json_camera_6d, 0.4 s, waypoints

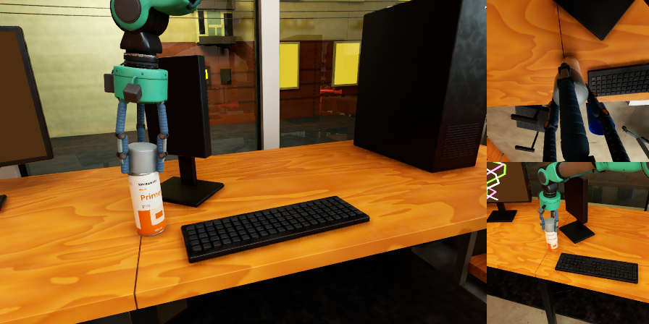R -220 2 617, -10 94 32, 62 -19 76, 64. Camera 343, -4 -95 -30
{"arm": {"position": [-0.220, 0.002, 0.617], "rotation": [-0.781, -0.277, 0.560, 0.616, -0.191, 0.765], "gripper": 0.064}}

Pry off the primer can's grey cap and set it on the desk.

{"arm": {"position": [-0.220, -0.007, 0.614], "rotation": [-0.781, -0.274, 0.561, 0.616, -0.195, 0.763], "gripper": 0.055}}
